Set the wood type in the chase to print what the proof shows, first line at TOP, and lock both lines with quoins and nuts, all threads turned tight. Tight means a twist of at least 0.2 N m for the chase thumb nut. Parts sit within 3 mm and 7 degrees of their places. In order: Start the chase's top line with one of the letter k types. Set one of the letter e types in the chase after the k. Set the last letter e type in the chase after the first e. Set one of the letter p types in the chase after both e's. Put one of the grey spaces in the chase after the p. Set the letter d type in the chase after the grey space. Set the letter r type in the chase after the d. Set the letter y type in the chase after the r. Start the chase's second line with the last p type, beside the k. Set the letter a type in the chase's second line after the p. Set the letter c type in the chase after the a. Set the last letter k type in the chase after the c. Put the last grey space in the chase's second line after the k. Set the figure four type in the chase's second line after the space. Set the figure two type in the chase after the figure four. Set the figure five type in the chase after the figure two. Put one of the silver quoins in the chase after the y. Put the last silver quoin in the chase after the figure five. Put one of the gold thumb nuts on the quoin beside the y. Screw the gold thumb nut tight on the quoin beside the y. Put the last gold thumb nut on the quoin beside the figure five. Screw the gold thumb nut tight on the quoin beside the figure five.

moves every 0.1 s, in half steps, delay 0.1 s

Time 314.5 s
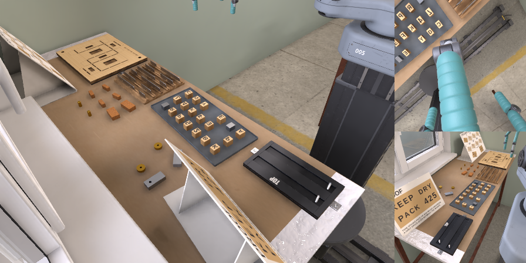C543 R513590495500600500433500574128e563496468

hold
B500496500
B500486500
B500473500
B500461500
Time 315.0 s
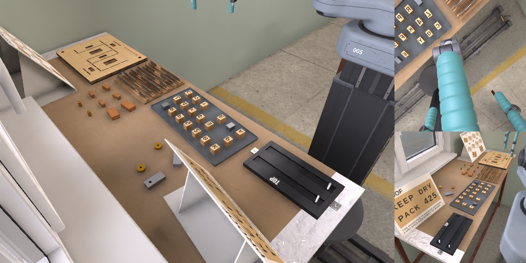C543 R510589498499600500433499574128e559496472

B499451500
B499443500
B500440499
B500440499
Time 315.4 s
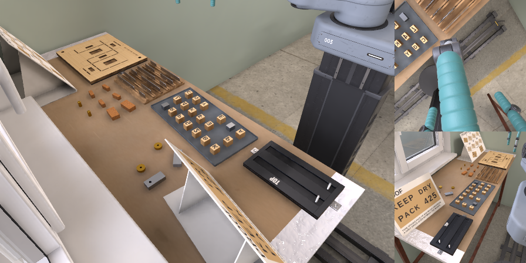C543 R496590514499600500433500574128e547496485

B499441500
B499446500
B500454500
B500466500
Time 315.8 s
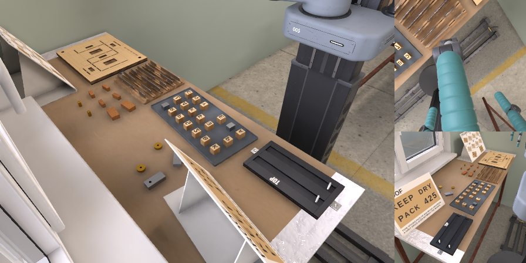C543 R479590534500600500433500574128e530496504

B500478500
B500491500
hold
hold
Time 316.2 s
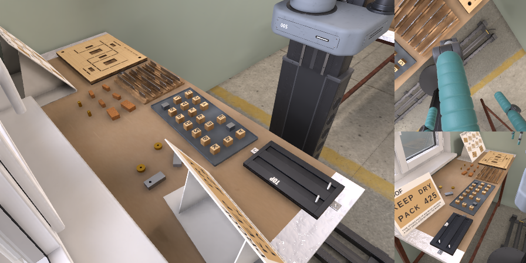C543 R473590540500600500433500574128e522496512

hold
hold
hold
hold
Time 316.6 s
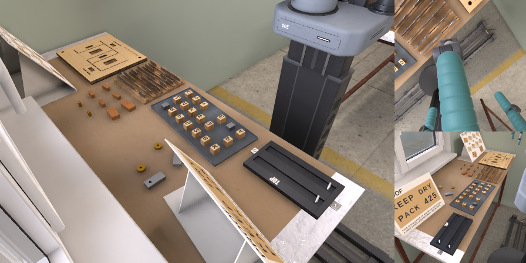C543 R473590539500600500433500574128e523496512

hold
R500502500
R500512500e500512500
R500526500e500526500
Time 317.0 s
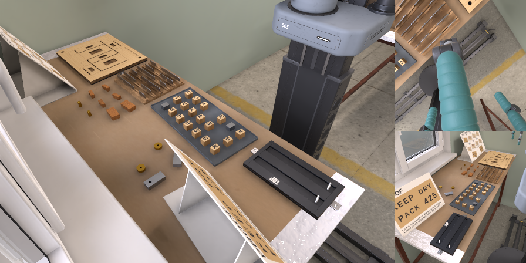C543 R473590539500600500433500574128e523496512

R500536500e500536500
R500546500e498540501
R500550500e498542501
R500546500e498542501
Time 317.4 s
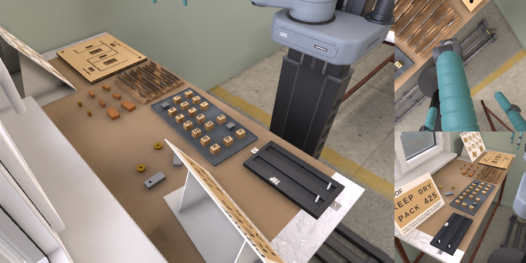C543 R473599539500600500433500574128e522503512

R500542500e500542500
R500540500e500542500
R500538500e502540499
R500538500e500540500
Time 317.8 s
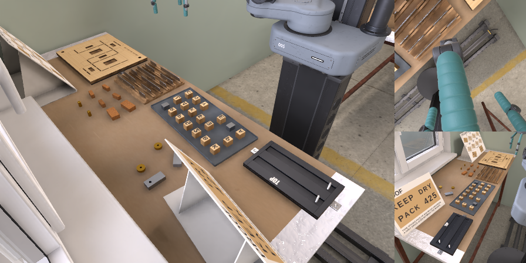C543 R473610539500600500433500574128e522515512

R500540500e500540500
R500540500e500540500
R500540500e500540500
R500538500e500540500
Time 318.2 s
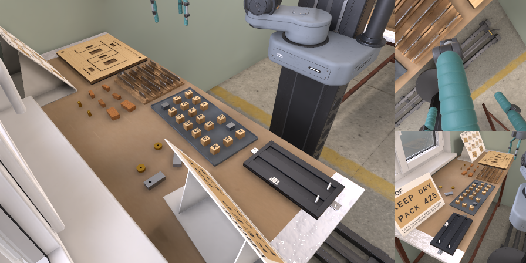C543 R473618539500600500433500574128e522521512

R500536500e502540499
R500526500e504538499
R500514500e502522499
R500504500
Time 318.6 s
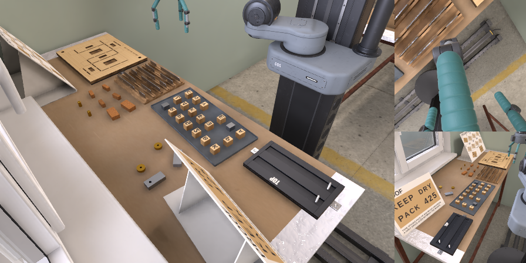C543 R473625539500600500433500574128e523530512

hold
hold
hold
R501502496500500500460
R506510470497500497460
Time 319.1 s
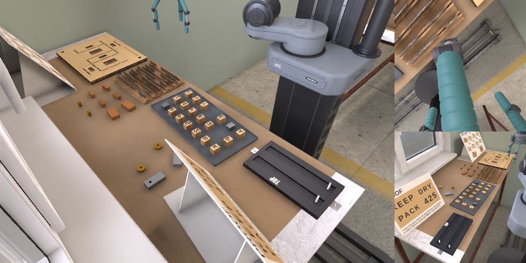C543 R473625539500600500433500574128e523530512

R512518440492502495460
R517524417490502491460
R521528407488502490460
R523530400488502490460
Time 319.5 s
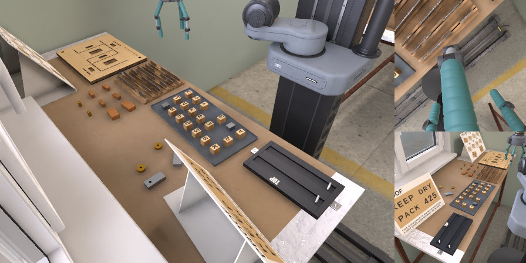C543 R476628528504600495434506575109e522530508

R524530402488502490460
R523528400488504490460
R521528401486504490460
R521528401486502490500
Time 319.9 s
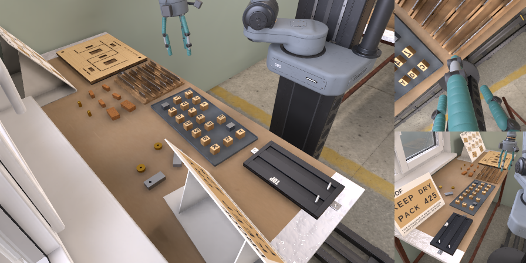C543 R481635506511598486436518575072e520530500

R522530403488502490500
R523530400488502490500
R523528400486502490500
R522528403486502490500
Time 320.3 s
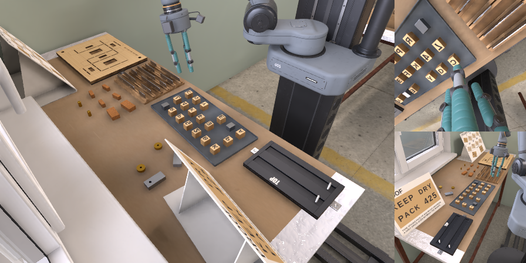C543 R486641483519595477440530574042e516531492

R521528405488504490500
R519528408488504490500
R518526415488502491500
R516524432490502495500
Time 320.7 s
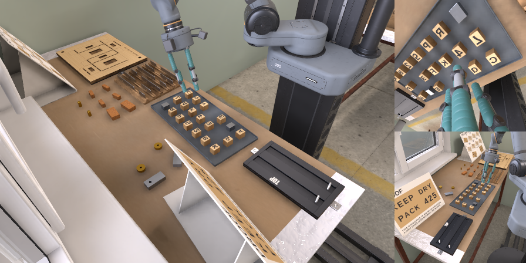C543 R491648462526591468444541572041e510534484

R511522453492500496500
R504512477
R500504494
hold
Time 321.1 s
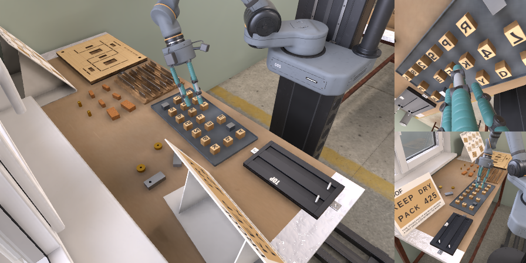C543 R494652451529588463446547570041e505538478

hold
R492518495500502500500
R484536487
R488538490
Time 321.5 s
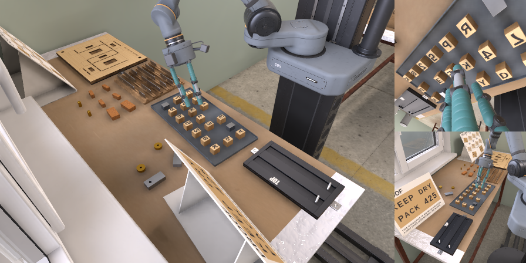C543 R493654451529588463447547570041e504539478

R497530497500500500500
R500520500
R500516500
hold
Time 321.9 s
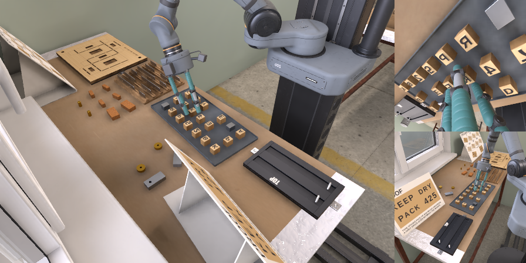C543 R492661449529588463447547570041e499543477

R500502500
hold
R500500500500500500488
hold
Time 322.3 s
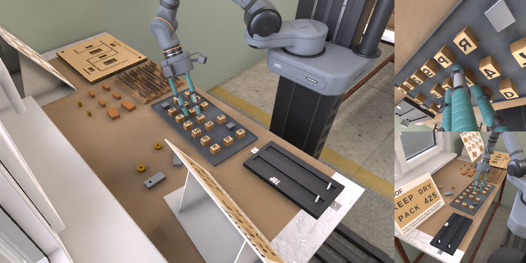C543 R492662449529588463447547570042e498544477

hold
hold
R500496500500500500494
R502472499
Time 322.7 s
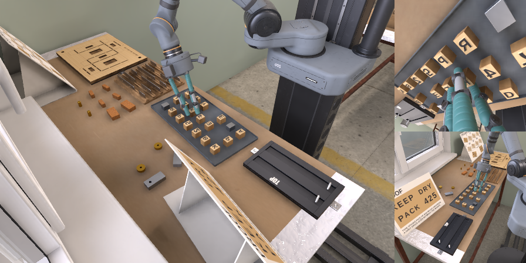C543 R492662449529588463447547570031e498544477

R508446493
R529446468501498497500
R551462441502496495505
R560482425504496494500
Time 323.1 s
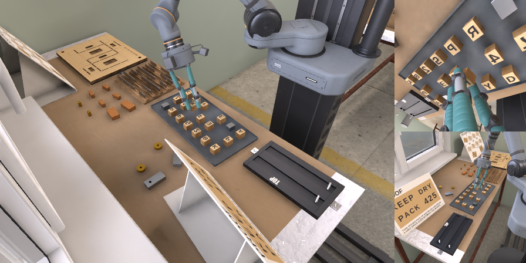C543 R496652445530588463447547570031e508536472

R564494423
R566498425502496495500
R566498425502496495500
R565500423502498495500
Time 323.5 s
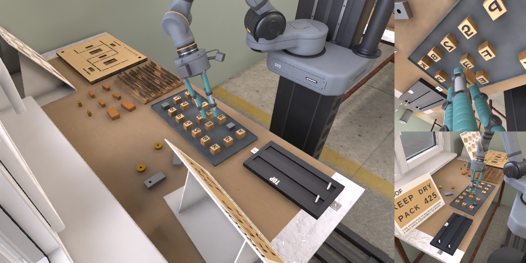C543 R510650428534588467446547570031e515533458

R565500423503498497500
R565498423501498497500
R564498425501496497500
R564500425502496495500
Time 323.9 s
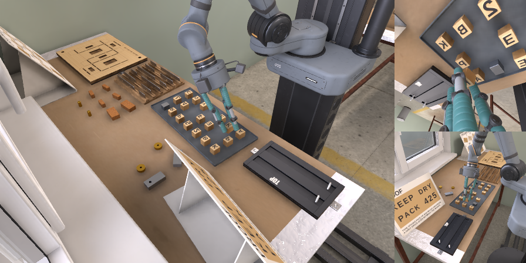C543 R525650410536588470446546570031e523532444

R562500424502498495500
R559502429501498496500
R554506438501498497500
R537518455
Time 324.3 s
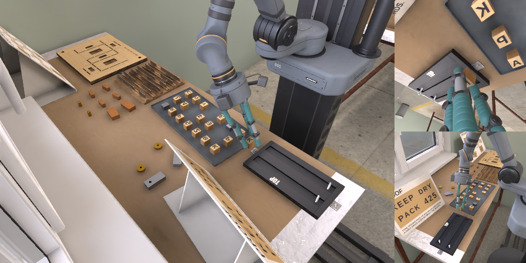C543 R537651396539588473446546570031e529533434

R520528473499500498500
R507520491
hold
hold
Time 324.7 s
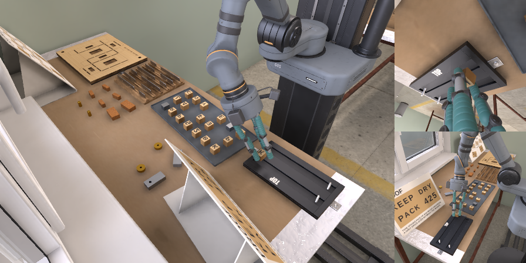C543 R543655389541587473446546570031e530536426

R500500500
hold
hold
hold
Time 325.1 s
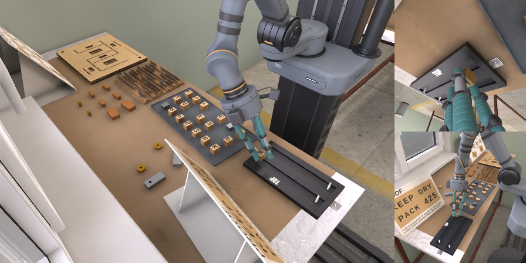C543 R543655389540587473446547570031e530536426

R501508502501498502500
R501516502
R501516502
R499510503
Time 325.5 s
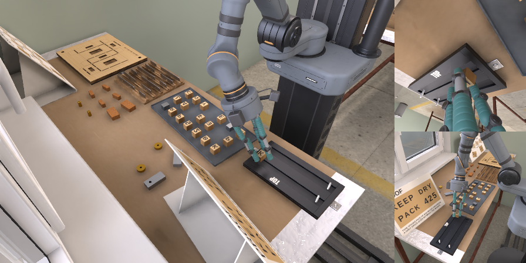C543 R543658390540588474445546570031e528537425

R498508501
R498508501
R497504499499500503500
R497502499495500504500
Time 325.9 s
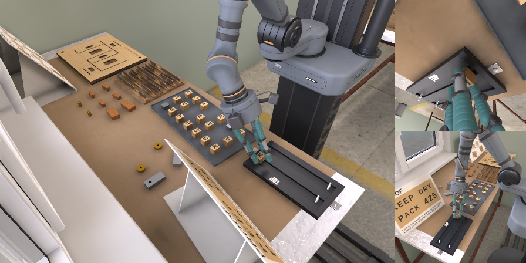C543 R543659390540588474445546570031e527538424

R502502499487500511500
R501504502483500519500
R498506505490500514500
R493510505
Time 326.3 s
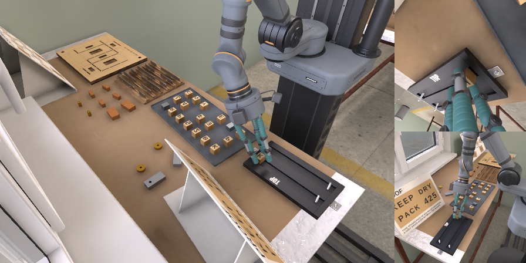C543 R543660391532588466441547566031e529537425

R493508505500498500500
R494504502500500500510
R496500501499500503508
hold
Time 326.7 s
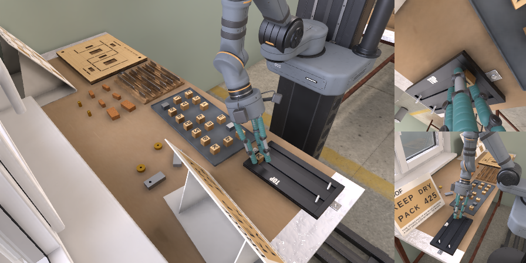C543 R542661392531589466440547565032e528537425

R500502500500500500500
R498498501
R495476510
R490454521500502500500
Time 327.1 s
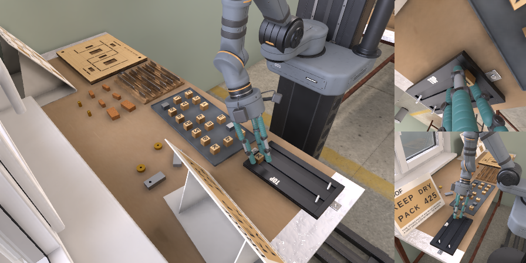C543 R542660392531589465440546565039e529535428

R483462536e506474568
R479484546501502497503e484492566
R474494552e478496561
R473494555499502498500e476498558
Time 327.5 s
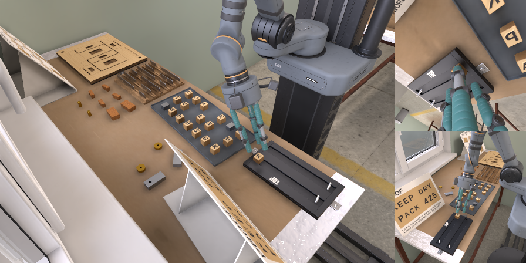C543 R538654399530589465441546566039e530532438

R466496570499504498500e472498568
R458500588499504498500e466502583
R452502596499504498500e467504589
R452502596502504499500e475502588
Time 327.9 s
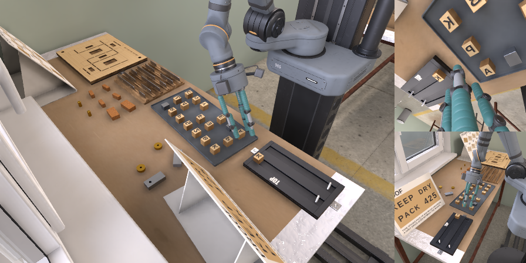C543 R531653414530588464443547568042e524532454

R456502589502504499500e480506584
R459504579502506499500e483510576
R470512562e484514555
R481518541500502500500e479520531
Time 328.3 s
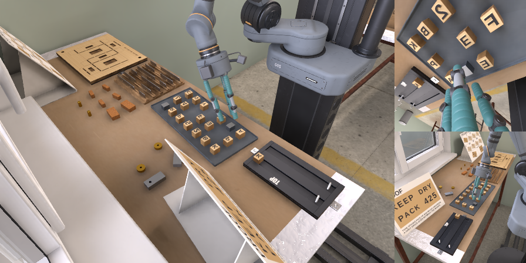C543 R520653433529588463446547570042e519533472

R490514519e486512514
Re497504503
hold
hold
